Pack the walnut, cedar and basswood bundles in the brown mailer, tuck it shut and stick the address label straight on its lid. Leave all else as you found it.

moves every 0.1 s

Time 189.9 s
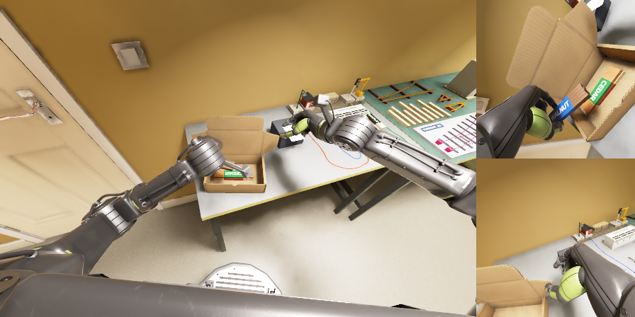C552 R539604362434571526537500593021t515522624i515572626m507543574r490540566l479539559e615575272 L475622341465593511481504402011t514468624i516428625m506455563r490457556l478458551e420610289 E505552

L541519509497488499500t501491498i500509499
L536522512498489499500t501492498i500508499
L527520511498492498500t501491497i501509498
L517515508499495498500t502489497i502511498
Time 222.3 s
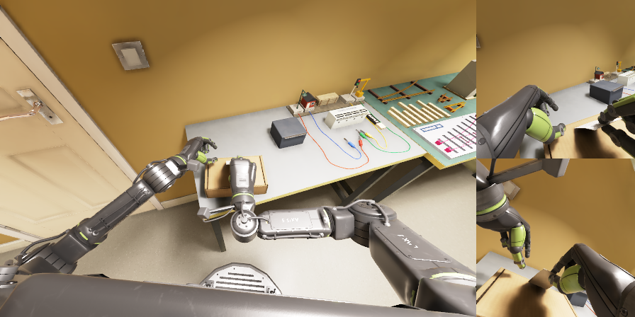C552 R497624341494562578506422562000t515540624i517552625m507545565r490541558l478541552e575607283 L478626354560573533506537407016t515476624i515431625m506457574r490460566l479461560e396612263 E505552

R502511491 L522504501
R502512490e501503496 L521504501
R502513490e500503497 L520504501
R502512491 L516505501
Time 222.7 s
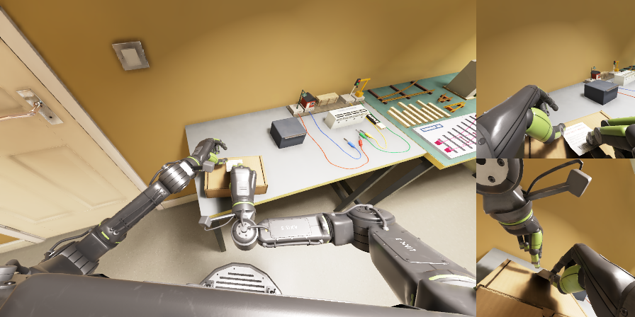C552 R497629337494562578506422562000t515540624i517552625m507545565r490541558l478541552e574609281 L486629355560573533506538407016t515476624i515431625m506457574r490460566l479461560e404617265 E505552

R501511493 L512506500
R501506496 L509506499e507504501
L508507499e507503501
Rt502504499r500501499 L508506500e508504500
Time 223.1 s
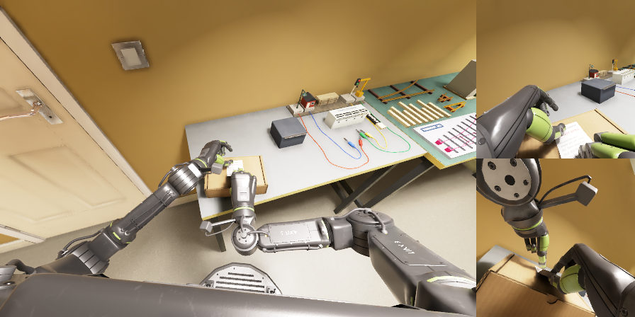C552 R498632336494562578506422562000t515540624i517552625m507545565r490541558l478541552e574610280 L491632355560573533506537407016t515476624i515431625m506457574r490460566l479461560e408619265 E505552

L507506499e507504500
L504503499e504502500
Lt499502501e502501500
L501501499
